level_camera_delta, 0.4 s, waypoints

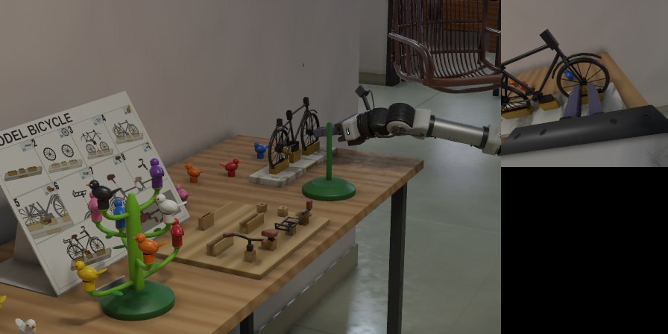R 170 562 2080, -83 26 49, 51 0 86, 12. Camera 637, -1 30 95, 100 2 0

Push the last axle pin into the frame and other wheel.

R498500501500500500512
